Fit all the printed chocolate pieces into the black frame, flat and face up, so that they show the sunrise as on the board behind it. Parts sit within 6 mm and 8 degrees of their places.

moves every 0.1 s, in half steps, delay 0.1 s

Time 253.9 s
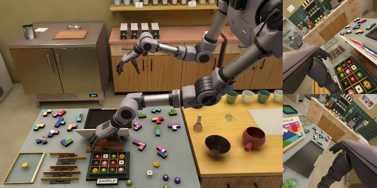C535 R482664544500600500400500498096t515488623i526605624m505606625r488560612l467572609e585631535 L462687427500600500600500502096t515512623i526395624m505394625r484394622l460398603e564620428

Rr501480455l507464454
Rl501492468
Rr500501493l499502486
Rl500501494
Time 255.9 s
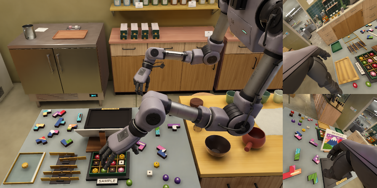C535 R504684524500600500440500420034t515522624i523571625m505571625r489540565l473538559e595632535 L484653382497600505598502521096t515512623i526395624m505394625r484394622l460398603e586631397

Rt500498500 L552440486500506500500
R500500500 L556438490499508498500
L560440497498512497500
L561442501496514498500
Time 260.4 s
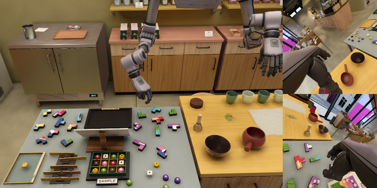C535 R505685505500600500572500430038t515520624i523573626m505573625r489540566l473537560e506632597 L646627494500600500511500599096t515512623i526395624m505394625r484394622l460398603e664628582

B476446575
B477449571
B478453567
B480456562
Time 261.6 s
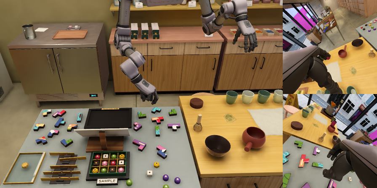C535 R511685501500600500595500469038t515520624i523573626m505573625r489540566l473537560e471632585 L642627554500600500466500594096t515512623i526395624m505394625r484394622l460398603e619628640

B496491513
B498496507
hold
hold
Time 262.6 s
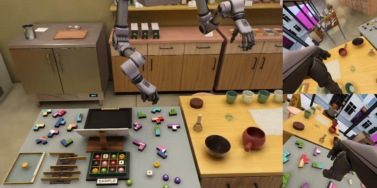C535 R511686501500600500596500471038t515520624i523573626m505573625r489540566l473537560e469634583 L641629557500600500464500593096t515512623i526395624m505394625r484394622l460398603e616630642

R500548500e500544500 L500548500e497546502
R500554500e503546500 L500556500e494548505
R500554500e503544500 L500554500e494546505
R500546500e500544500 L500544500e498544501
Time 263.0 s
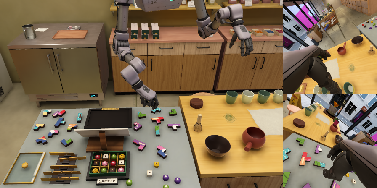C535 R511696501500600500596500471038t515520624i523573626m505573625r489540566l473537560e470643583 L641639557500600500464500593096t515512623i526395624m505394625r484394622l460398603e615639643

R500544500e500544500 L500542500e500544500
R500542500e500544500 L500544500e501544502
R500542500e500544500 L500544500e501544502
R500540500e500544500 L500542500e502542499
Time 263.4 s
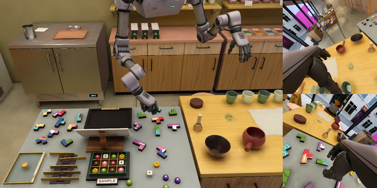C535 R511705501500600500596500471038t515520624i523573626m505573625r489540566l473537560e470652583 L641648557500600500464500593096t515512623i526395624m505394625r484394622l460398603e615648643

R500544500e500544500 L500542500e500544500
R500542500e500544500 L500540500e502542499
R500540500e500544500 L500538500e503542498
R500530500e497544500 L500530500e508540494
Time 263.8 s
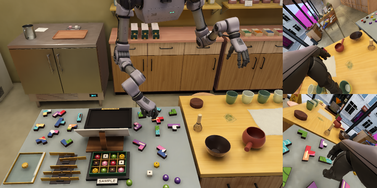C535 R511714501500600500596500471038t515520624i523573626m505573625r489540566l473537560e470661583 L641657557500600500464500593096t515512623i526395624m505394625r484394622l460398603e615657643

R500516500e497528500 L500516500e506526495
hold
hold
hold
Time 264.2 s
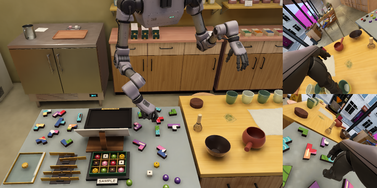C535 R511717501500600500596500471038t515520624i523573626m505573625r489540566l473537560e469665583 L641659557500600500464500593096t515512623i526395624m505394625r484394622l460398603e616660642

hold
R511502492500492500500
R522506483500480500500
R538520471500468500500
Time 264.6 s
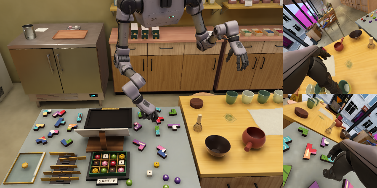C535 R513717500500600500597500475038t515520624i523573626m505573625r489540566l473537560e472664580 L641660557500600500464500593096t515512623i526395624m505394625r484394622l460398603e616660642

R545532466500462500500
R543536470500466500500
R530532480500476500500
R514520492500488500500
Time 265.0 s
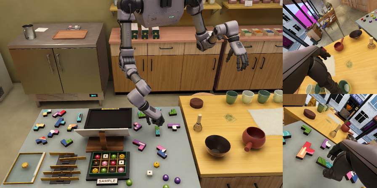C535 R521723494500600500600500498038t515520624i523573626m505573625r489540566l473537560e482661568 L641659557500600500464500593096t515512623i526395624m505394625r484394622l460398603e616660642

hold
hold
hold
hold
hold
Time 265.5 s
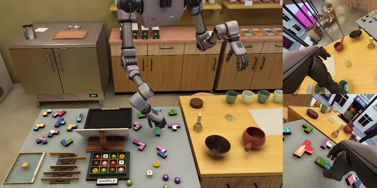C535 R522725493500600500600500501038t515520624i523573626m505573625r489540566l473537560e482661567 L641660557500600500464500593096t515512623i526395624m505394625r484394622l460398603e616660642

hold
R503504500
R504508499
R506510501
R506510501
R506510501
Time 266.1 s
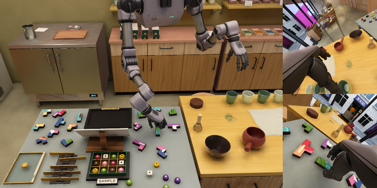C535 R522726494500600500600500501038t515520624i523573626m505573625r489540566l473537560e483661567 L641660557500600500464500593096t515512623i526395624m505394625r484394622l460398603e616660642

R506510498
R506510498498500501500
R504510499
R503508500
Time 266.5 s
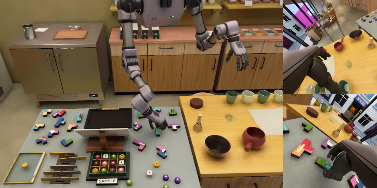C535 R524728493500600500600500501038t515520624i523573626m505573625r489540566l473537560e485661566 L641660557500600500464500593096t515512623i526395624m505394625r484394622l460398603e616660642

R500508500
R500510500
R500512500
R500512500
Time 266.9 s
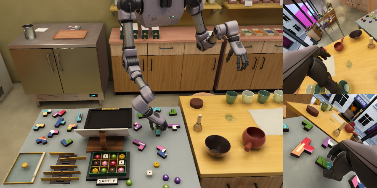C535 R524730493500600500600500501038t515520624i523573626m505573625r489540566l473537560e485660566 L641660557500600500464500593096t515512623i526395624m505394625r484394622l460398603e616660642

R500512500
R500512500
R500508500
R500506500
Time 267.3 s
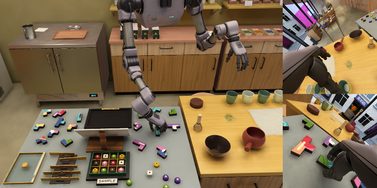C535 R524733493500600500600500501038t515520624i523573626m505573625r489540566l473537560e486660565 L641660557500600500464500593096t515512623i526395624m505394625r484394622l460398603e616660642

hold
R500504500
hold
R500504500
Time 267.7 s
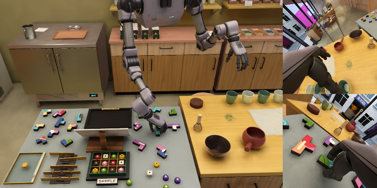C535 R524734493500600500600500501038t515520624i523573626m505573625r489540566l473537560e486660565 L641660557500600500464500593096t515512623i526395624m505394625r484394622l460398603e616660642

hold
R500500500
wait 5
R500496500i500499500
R500492500t500503500i500496500m500496500
R500492500i500498500m500499500r500500499l500500499
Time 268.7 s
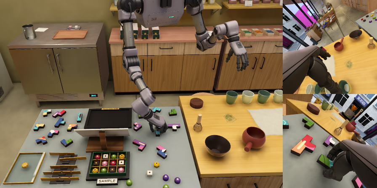C535 R524733493500600500600500501038t515520624i523573625m505573625r489540566l473537560e486660565 L641660557500600500464500593096t515512623i526395624m505394625r484394622l460398603e616660642

Rt500507499i500496499m500497499r500500498l500500498
Rt500501500i500499500m500498500r500501500l500501500
Ri500499500m500499500r500500501l500500501
hold
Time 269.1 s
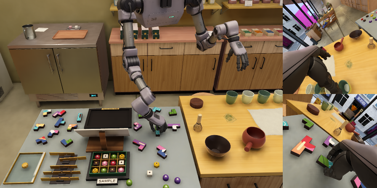C535 R524732493500600500600500501030t515524624i522569625m505570625r489540566l473538560e486660565 L641660557500600500464500593096t515512623i526395624m505394625r484394622l460398603e616660642

Rt500502500i500496500m500497500
Rt500503500i500495500m500496500
Rt500503500i500495500m500496500
Rt500503500i500495500m500496500
Rt500503500i500495500m500496500
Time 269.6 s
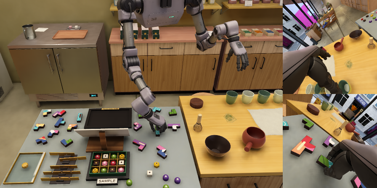C535 R524732493500600500600500501024t515526624i522564625m505566625r489540566l473538560e486660565 L641660557500600500464500593096t515512623i526395624m505394625r484394622l460398603e616660642

Rt500498501i500500499m500496501
Rt500499500i500498499m500501500
Rt500506499i500497499m500499499r500500499l500500499
Rt501511497i500494499m500497498r500500497l500500497
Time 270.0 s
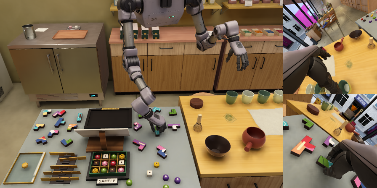C535 R524732493500600500600500501023t515525625i522562625m505564625r489540566l473538560e486660565 L641660557500600500464500593096t515512623i526395624m505394625r484394622l460398603e616660642

hold
R500494500t501509498m500496499r500500497l500500497
R500486500502500499500r500500497
R499474498r500500497l500500498
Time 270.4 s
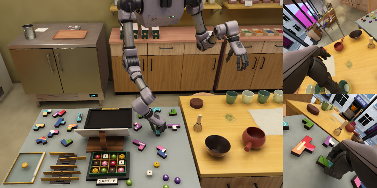C535 R524732493500600500600500501020t515527624i522562625m505563625r489540562l473538556e485660565 L641660557500600500464500593096t515512623i526395624m505394625r484394622l460398603e616660642

R499466498r500500497l500500498
R500472500
R498482501500502500500r500501497l500501498
R489486508500508500500
